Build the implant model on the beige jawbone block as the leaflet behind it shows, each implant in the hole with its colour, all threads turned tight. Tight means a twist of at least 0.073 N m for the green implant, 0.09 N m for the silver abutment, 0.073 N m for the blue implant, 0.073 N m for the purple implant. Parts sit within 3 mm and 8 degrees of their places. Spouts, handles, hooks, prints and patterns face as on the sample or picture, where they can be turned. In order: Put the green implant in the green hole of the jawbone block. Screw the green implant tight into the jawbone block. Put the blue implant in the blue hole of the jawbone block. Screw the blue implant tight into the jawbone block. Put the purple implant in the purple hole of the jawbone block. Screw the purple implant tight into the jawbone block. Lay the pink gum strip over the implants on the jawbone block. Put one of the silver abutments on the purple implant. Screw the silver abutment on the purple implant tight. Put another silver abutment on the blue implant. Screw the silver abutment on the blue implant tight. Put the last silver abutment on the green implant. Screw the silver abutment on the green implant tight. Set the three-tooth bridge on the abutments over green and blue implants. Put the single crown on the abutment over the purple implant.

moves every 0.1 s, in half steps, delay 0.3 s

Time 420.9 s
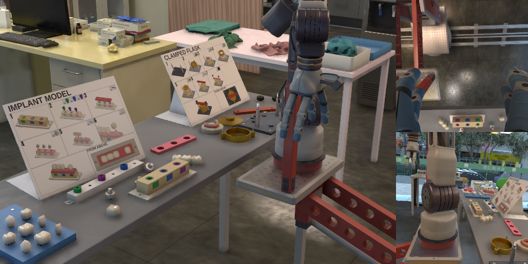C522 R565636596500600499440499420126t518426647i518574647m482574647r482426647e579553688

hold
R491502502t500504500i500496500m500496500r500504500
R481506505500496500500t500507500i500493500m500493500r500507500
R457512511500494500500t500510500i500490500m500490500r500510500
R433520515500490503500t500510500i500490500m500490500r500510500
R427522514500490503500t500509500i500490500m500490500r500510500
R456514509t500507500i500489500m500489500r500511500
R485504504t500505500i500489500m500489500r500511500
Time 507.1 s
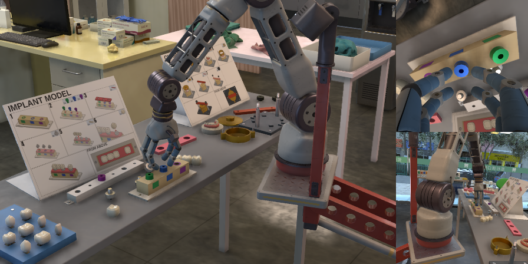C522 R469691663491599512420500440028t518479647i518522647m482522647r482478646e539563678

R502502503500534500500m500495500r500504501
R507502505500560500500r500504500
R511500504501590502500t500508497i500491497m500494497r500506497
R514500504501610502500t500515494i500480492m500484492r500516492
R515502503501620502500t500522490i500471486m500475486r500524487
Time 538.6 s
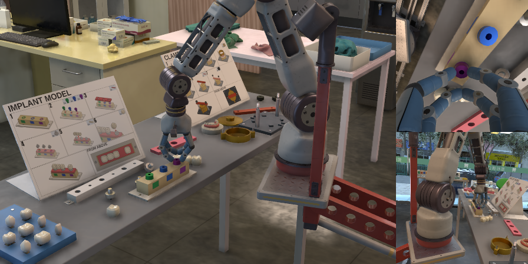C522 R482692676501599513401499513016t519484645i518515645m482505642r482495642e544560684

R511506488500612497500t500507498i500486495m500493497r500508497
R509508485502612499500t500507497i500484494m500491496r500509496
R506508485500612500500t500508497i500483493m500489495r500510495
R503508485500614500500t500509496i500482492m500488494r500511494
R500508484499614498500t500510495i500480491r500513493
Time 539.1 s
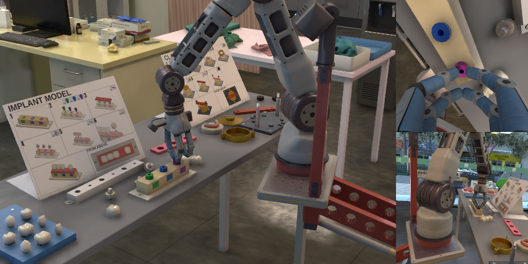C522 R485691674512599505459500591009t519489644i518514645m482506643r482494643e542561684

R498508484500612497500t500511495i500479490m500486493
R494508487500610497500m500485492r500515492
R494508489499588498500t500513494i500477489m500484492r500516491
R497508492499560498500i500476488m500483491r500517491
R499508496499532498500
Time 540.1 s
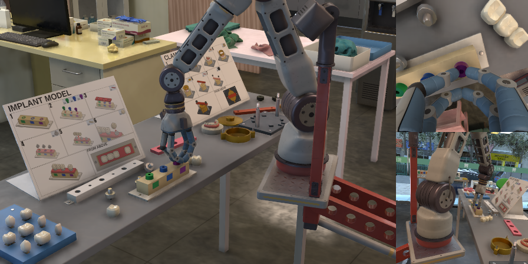C522 R484691669507599489582500557009t517488644i518513645m482505642r482495643e543561687

R502504496t501490502i500508502m500515504r500484504
Rt501488502i500510502m500517504r500483504
R500504497t501487503i500512502
R500496500t501491502i500510502m500507501
R500484503500498500500t500498500i500503500
R499476511500490503500t500498500i500503500m500504500r500495500
R496474527498478504500t500495500i500505500m500507500r500492500
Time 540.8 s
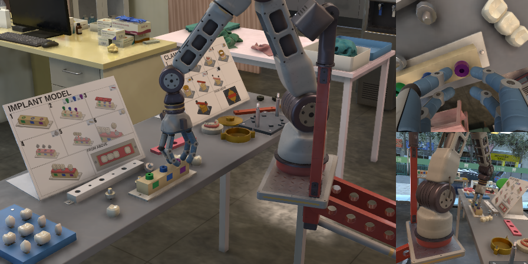C522 R484692668508599488583500556030t518477647i518522647m482521647r482479647e543561686

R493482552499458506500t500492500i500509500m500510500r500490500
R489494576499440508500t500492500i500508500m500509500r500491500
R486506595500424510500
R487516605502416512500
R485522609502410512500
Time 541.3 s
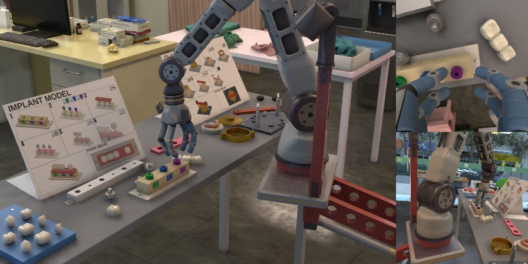C522 R483687676507599490568503573045t519469647i518530647m482530647r482470647e547559689

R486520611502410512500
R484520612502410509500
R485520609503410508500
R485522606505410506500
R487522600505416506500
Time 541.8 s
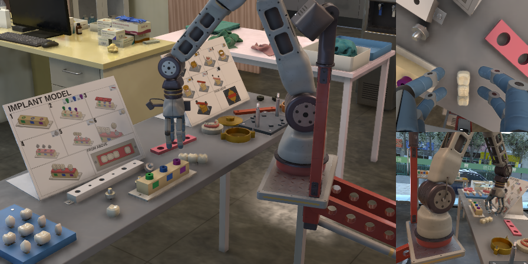C522 R479691704503600494498506600052t519466647i518534647m482534647r482466647e543560698

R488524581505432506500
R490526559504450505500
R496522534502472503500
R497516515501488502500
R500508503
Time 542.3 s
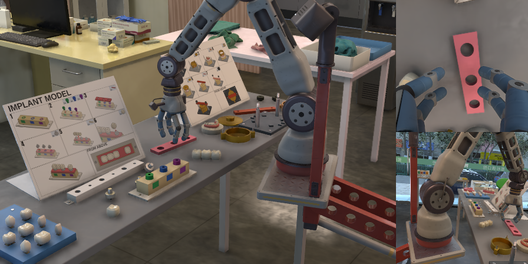C522 R476697730500600499434501575052t519466647i518534647m482534647r482466647e537564708

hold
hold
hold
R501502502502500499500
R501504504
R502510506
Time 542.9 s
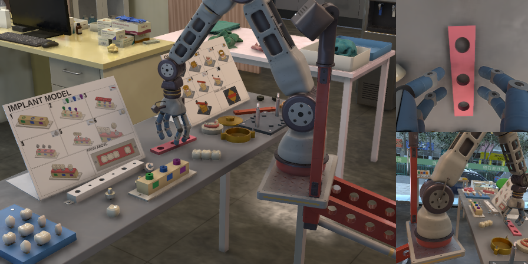C522 R476700733499600500427500568052t519466647i518534647m482534647r482466647e534566711

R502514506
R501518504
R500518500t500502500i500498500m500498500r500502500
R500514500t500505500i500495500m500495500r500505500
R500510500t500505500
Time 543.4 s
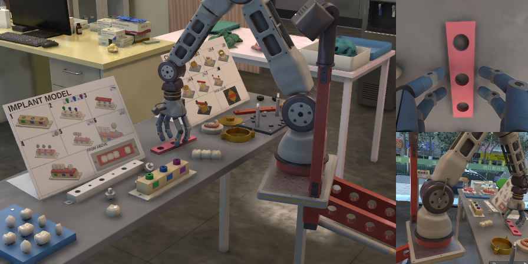C522 R476702734500600500427500568052t519466647i518534647m482534647r482466647e533567712

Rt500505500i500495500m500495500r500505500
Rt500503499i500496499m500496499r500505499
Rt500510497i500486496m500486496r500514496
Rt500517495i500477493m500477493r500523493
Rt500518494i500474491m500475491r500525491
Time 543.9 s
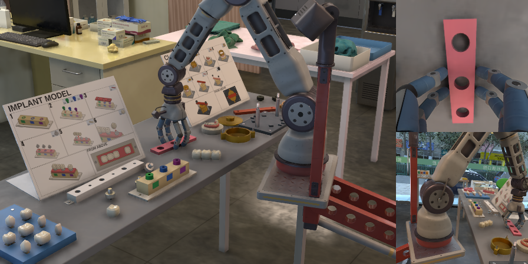C522 R476705734500600500427500568042t519471647i518529647m482529647r482471647e531568713

R500498500t500517495i500476492m500476492r500524492
Rt500515495i500478493m500478493r500522493
R500496500t500514496i500480494m500480494r500520494
R500488500t500513497i500481495m500482495r500518495
R500478497t500512497i500482495
R498466491i500483495m500483495r500517495
R499456480t500511497i500484496m500485496r500515496
R498456458500498500500t500510497i500486496m500486496r500514496
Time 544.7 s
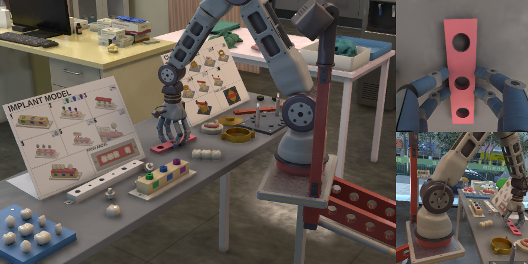C522 R476704734500600500427500568037t519474646i518527646m482527646r482473646e532568712

R498464433499496498500t500509498i500487497m500487497r500513497
R495474407499496498500t500508498m500488497r500512497
R495482391500496500500i500488497
R493486385500494500500m500489497r500511497
R493488385500494500500t500508498i500489497
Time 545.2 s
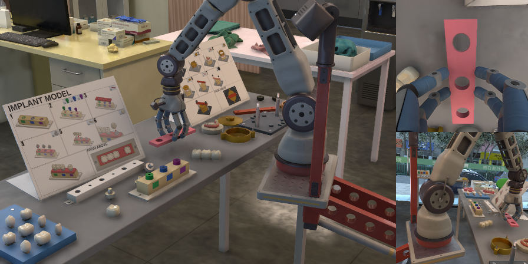C522 R475694725500600500426500567038t519473646i518527646m482527646r482473646e538563706

R495486384500494500500m500489498
R495486384
R493488385497496500500
R493488385497494500500
R495490391t500507498m500490497r500510498
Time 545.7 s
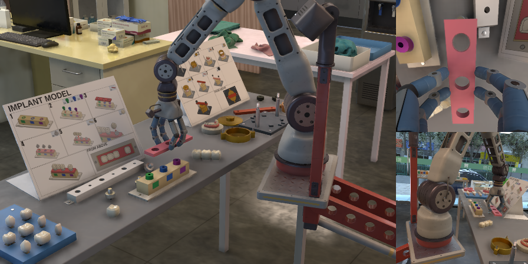C522 R474690696500600501423499564038t519473646i518527646m482527646r482473646e541561694

R494492400500496500500i500490497
R496500421500496500500r500509498
R496506444m500490498r500510498
R499510473t500508498i500488497m500489497r500512497
R500508490t500509498m500488497r500513497
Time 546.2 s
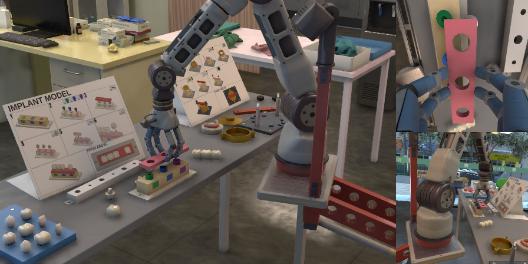C522 R472687667500600501421500561038t519473646i518527646m482527646r482473646e541562683

R500504500i500487497
Ri500488497
Rt500508498r500512497
Ri500489497m500489497r500511497
Rt500507498i500490498m500490498r500510498
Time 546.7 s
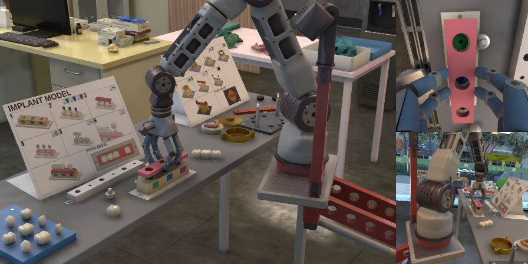C522 R472689659500600501420500560038t519473646i518527646m482527646r482473646e539563680

R500500500m500491498r500509498
R502504499500498500500
R502508499t500506498i500490498
R500512500
R500516500
R500518500t500508498i500488497m500489497r500511497
R500512500t500510497i500486496m500487496r500513496
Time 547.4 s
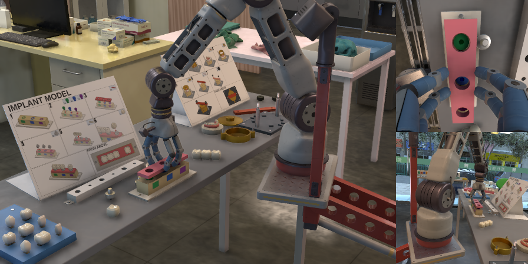C522 R472690659500600501419500559038t519473646i518527646m482527646r482473647e538563679

R500508500m500486496r500514496
hold
Ri500486496
Rm500486496r500514496
hold
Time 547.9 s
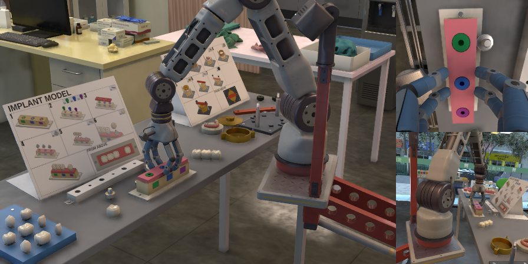C522 R472694659500600501419500559038t519473646i518527646m482527646r482473646e536565679

Rt500507498i500489497m500489497r500511497
Rt500503499i500496499m500496499r500504499
R500498500t500499500i500501500m500501500r500499500
hold
R500496500t500499500i500501500m500501500r500499500
R500490500t500499500m500501500r500499500
R499482498500498500500t500499500i500501500m500501500r500499500
R494474499500488500500t500498500i500502500m500502500r500498500
R487470500501474502500r500498500
R476474501502450503500i500502500
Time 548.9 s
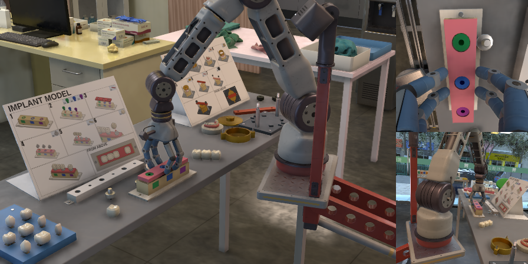C522 R472692659500600501419500559042t519471646i518529646m482529646r482471646e537564679

R467484501504426505500m500501500
R458496498507408505500t500499500r500499500
R452502495508398504500
R450504491510394503500
R451504490512396503500
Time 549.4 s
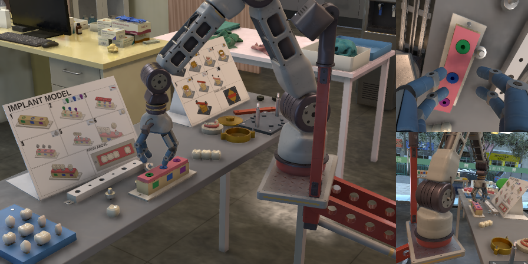C522 R466686659497600502402497520046t519469646i518531646m482531646r482469646e538564679

R454510488512404503500
R462514487511416501500
R474522490507440499500
R487528493506462501500
R493526498503482500500
